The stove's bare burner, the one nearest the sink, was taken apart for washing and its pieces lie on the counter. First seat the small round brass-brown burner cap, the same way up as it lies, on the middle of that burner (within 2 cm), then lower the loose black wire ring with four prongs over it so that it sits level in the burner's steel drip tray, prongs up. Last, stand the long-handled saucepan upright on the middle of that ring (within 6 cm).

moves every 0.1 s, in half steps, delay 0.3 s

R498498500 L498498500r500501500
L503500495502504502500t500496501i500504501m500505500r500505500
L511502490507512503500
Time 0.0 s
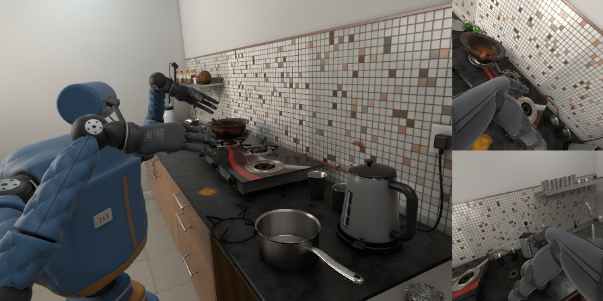C516 R475543418535556576594479472096t517487622i529606624m506607625r482607621e405577341 L478533552576541449460467414096t517513622i529394624m506393625r482393621e405558605

R496498499 L523506480513522506500i500504501m500505500r500504500
L536510473520534509500t500498501
L548516465524540513500
L551520460528544512500
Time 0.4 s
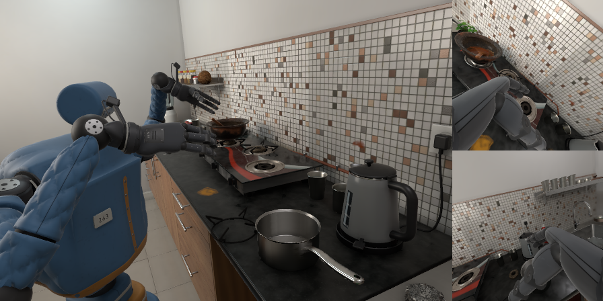C516 R475543418535556575594479472096t517487622i529606624m506607625r482607621e405577341 L481534551571544446455469416095t517509623i529398625m506398625r482398621e407558605

L550524456529546508500
L550528452529544506500
L549530450529544504500
R498496498 L549534449531544502500
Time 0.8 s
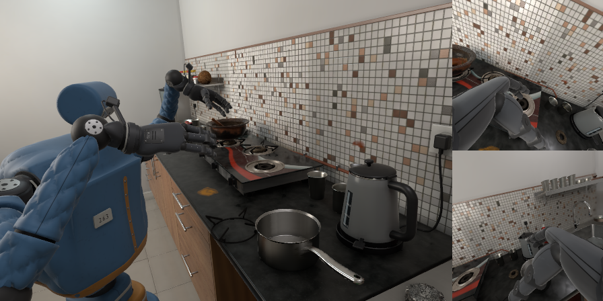C516 R475543418535556576594479472096t517487622i529606624m506607625r482607621e405577341 L489538543551560438435478427092t517508623i529399625m506399625r483399621e419557604

L547538447532544499500
L544540443532544495500
L544540441531544492500
L542542441533542491500e573528457
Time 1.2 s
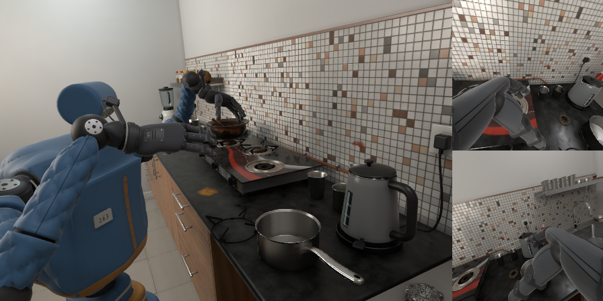C516 R475543418535556575594479472096t517487622i529606624m506607625r482607621e405577341 L500546532526576440414490450092t517507624i529399625m506399625r483399621e437560600

L540542440533540489500e564526456
L538542440532540485500
L538544440534542485500
L540542438534542483500
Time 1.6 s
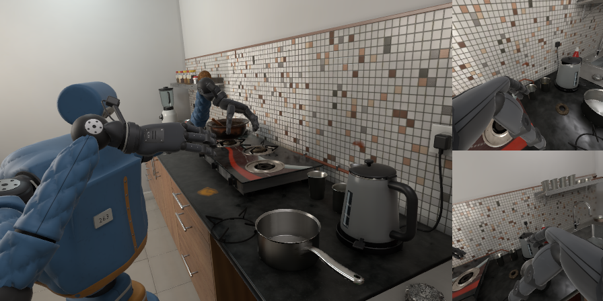C516 R475543418535556575594479472096t517487622i529606624m506607625r482607621e405577341 L512558519511590457401504485092t517507624i529399625m506399625r483399621e455567591

L540542438532540483500
L538542438532540483500
L538544438532540481500
L540544438532540481500
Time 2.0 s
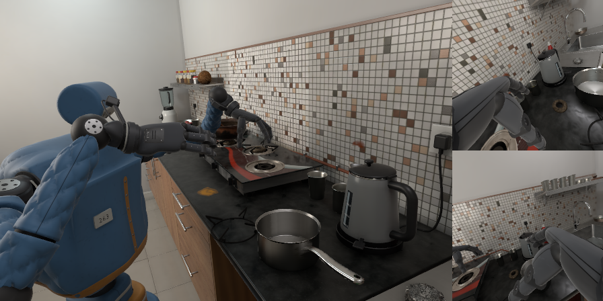C516 R475543418535556575594479472096t517487622i529606624m506607625r482607621e405577341 L521569505511597478403515520092t517507624i529399625m506399625r483399621e467572581

L540546438534540483500
L540546438534538485500
L538548438534538485500
L538552438534538485500
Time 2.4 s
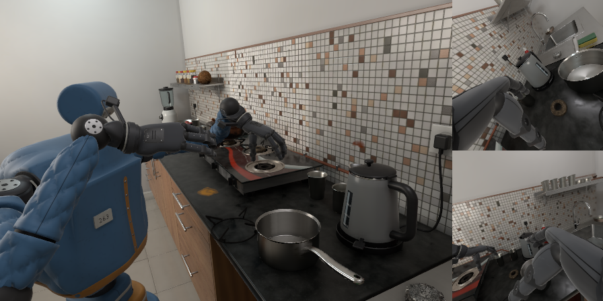C516 R474543418535556575594479472096t517487622i529606624m506607625r482607621e405577341 L531579492520598499417518553092t517507624i529399625m506399625r483399621e476577569

L539562448527532488500
L541574462517520492500
L535584479507508495500
L527586488502502498500e497532490
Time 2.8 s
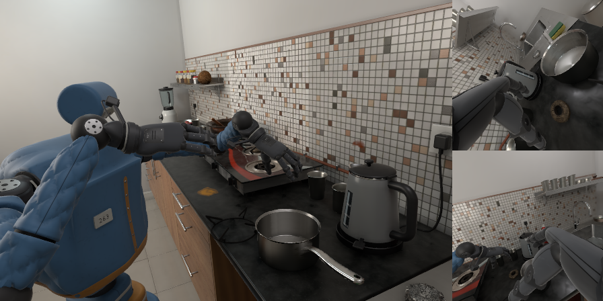C516 R474543418535556575594479472096t517487622i529606624m506607625r482607621e405577341 L540591479533593516438508578092t517507624i529399625m506399625r483399621e483580556

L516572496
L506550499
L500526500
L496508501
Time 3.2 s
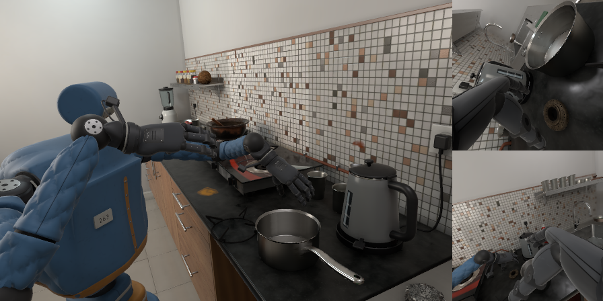C516 R475543418535556576594479472096t517487622i529606624m506607625r482607621e405577341 L548610474536591520443505582092t517507624i529399625m506399625r483399621e483586551

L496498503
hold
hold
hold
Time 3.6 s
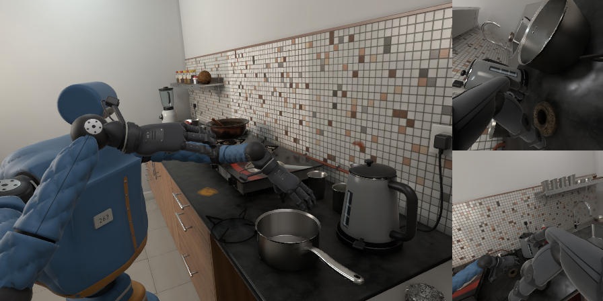C516 R474543418535556576594479472096t517487622i529606624m506607625r482607621e405577341 L548616474536591519443505582092t517507624i529399625m506399625r483399621e482590551

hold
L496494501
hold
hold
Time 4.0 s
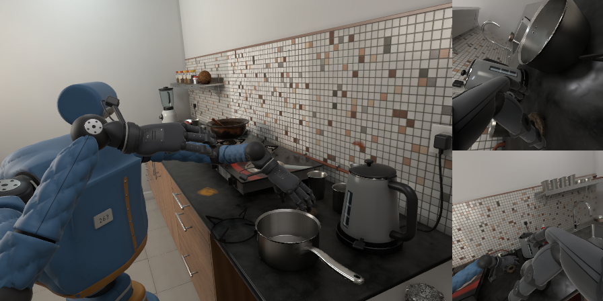C516 R474543418535556576594479472096t517487622i529606624m506607625r482607621e405577341 L548615474536591519443505582092t517507624i529399625m506399625r483399621e482590552

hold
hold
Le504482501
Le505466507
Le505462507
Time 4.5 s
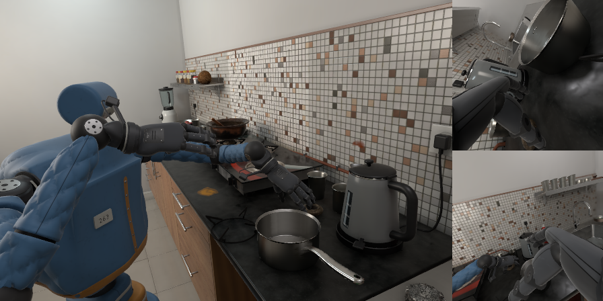C516 R474543418535556576594479472096t517487622i529606624m506607625r482607621e405577341 L548615474536591519443505582092t517507624i529399625m506399625r483399621e482589552

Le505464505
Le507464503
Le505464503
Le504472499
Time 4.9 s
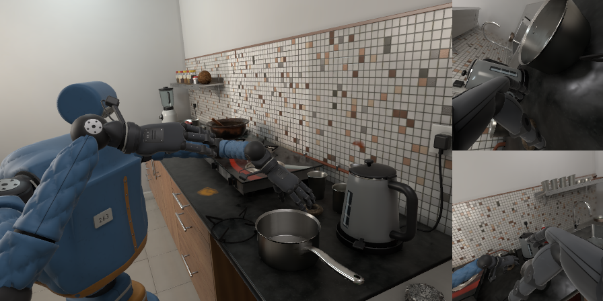C516 R474543418535556576594479472096t517487622i529606624m506607625r482607621e405577341 L548615474537591519443505582092t517507624i529399625m506399625r483399621e483583553

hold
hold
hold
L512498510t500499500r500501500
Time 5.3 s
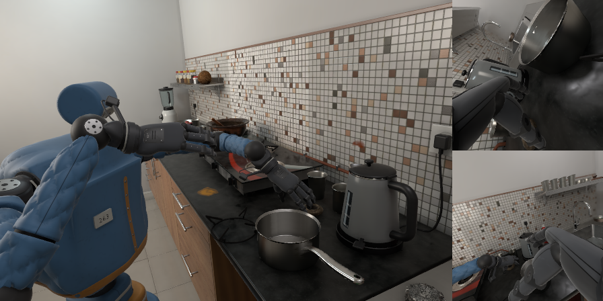C516 R474543418535556576594479472096t517487622i529606624m506607625r482607621e405577341 L548615474537591519443505582092t517507624i529399625m506399625r483399621e484576555

L530498524t500494501i500503501m500502500
L552498539t500499500i500501500m500501500r500501500
L568498549i500501500
L570506551
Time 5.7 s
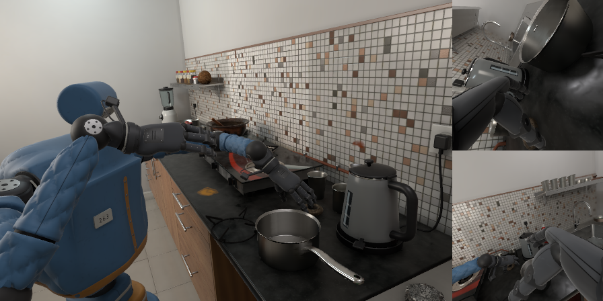C516 R474543418535556576594479472096t517487622i529606624m506607625r482607621e405577341 L549615475536591519443505582091t517507624i529399625m506399625r483399621e484576555

L559518544
L532536526
L509550507e501516492
L498542500
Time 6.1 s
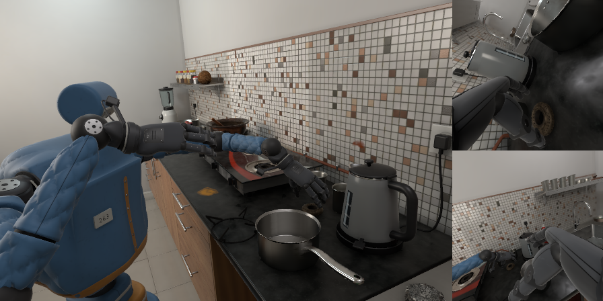C516 R475543418535556576594479472096t517487622i529606624m506607625r482607621e405577341 L565617486536591519443505582089t517506624i528401625m506400625r483400621e484576555

L496526501
L496512501
hold
hold
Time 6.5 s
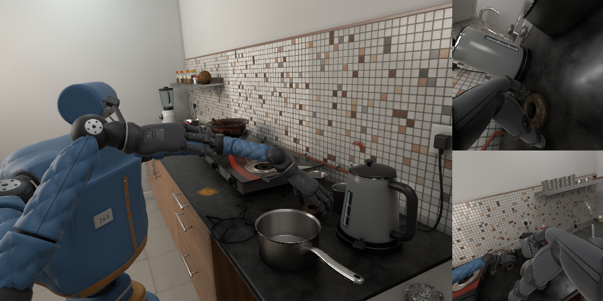C516 R475543418535556576594479472096t517487622i529606624m506607625r482607621e405577341 L568626488536591519443505582089t517506624i528401625m506400625r483400621e484579554

Lt501497500i500502500m500503500r500503500
Lt501495500i500504500m500505500r500505500
Lt501494500m500505500r500505500
Lt501493501i500505500m500505500r500505500
Lt501492501i499505500m500505500r500505500
Lt501492501i499506500m500505500r500505500
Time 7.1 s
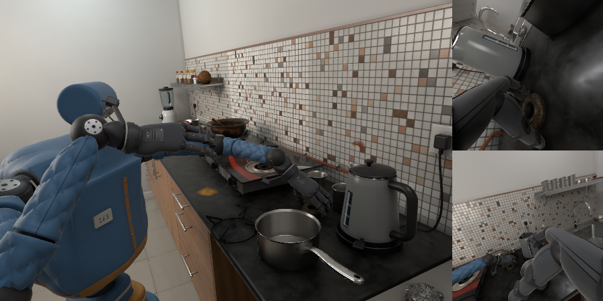C516 R474543418535556576594479472096t517487622i529606624m506607625r482607621e405577341 L568627488536591519443505582088t516506623i528401625m506403625r483403621e484579554

Li499506500m500505500r500505500
Lt501493500i499507500m500505500r500505500
Li499507500m500505500r500505500
Lt502494500i499507500m500505500r500505500
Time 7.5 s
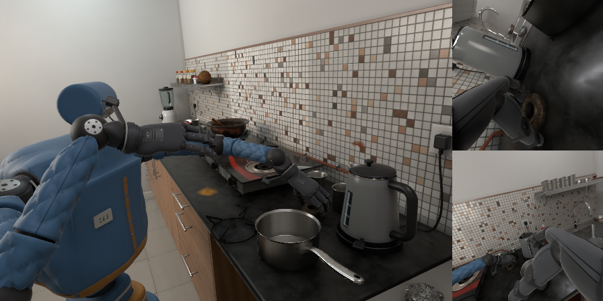C516 R474543418535556576594479472096t517487622i529606624m506607625r482607621e405577341 L568627488537591519443506582080t515503623i528404624m506408625r483408621e484579554

Lt502493501i499508501m500505500r500505500
Lt502493501m500505500r500505500
Li499507501m500499500r500505500
Lt501499500i500505500m500499500r500505500
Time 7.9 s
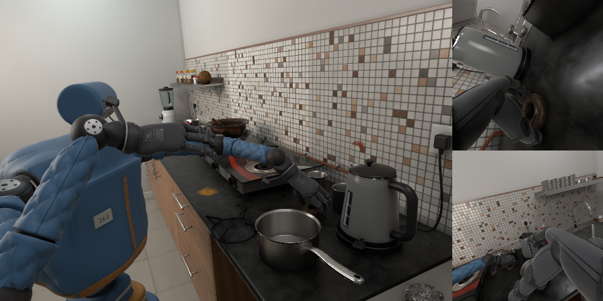C516 R474543418535556576594479472096t517487622i529606624m506607625r482607621e405577341 L568627488537591519443506582069t515498623i528410624m506415625r484415621e484579554

Li500499500m500501500r500501500
Lt502486500i500506500m500505499
Lt503472498i499514500m500509499
Lt504462494i498521498m500510498
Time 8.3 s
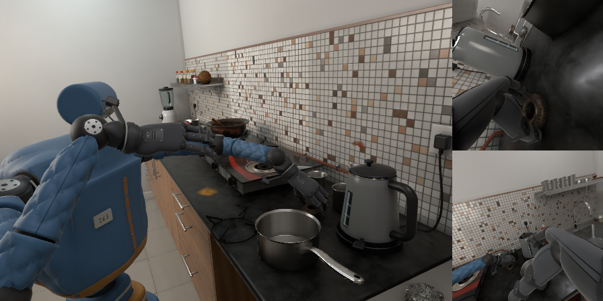C516 R474543418535556576594479472096t517487622i529606624m506607625r482607621e405577341 L568626487537591519443506582064t516496623i527413625m506417625r485421621e484579554

L496504503m500511498
L496496503t504464493i498523497m500514497r500502500
L498484500i498524497
L498466500
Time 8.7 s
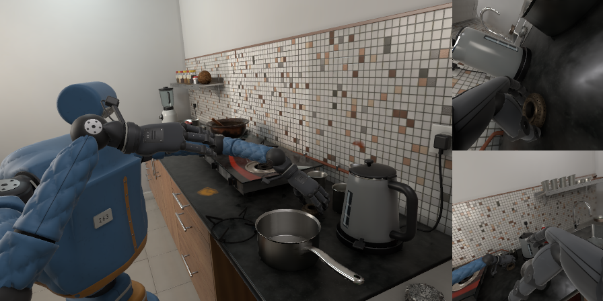C516 R474543418535556576594479472096t517487622i529606624m506607625r482607621e405577341 L568626488537591519443506582059t515492624i527413625m506418625r485421621e484579554

L496450499
L496452501
L498460500
L498478500
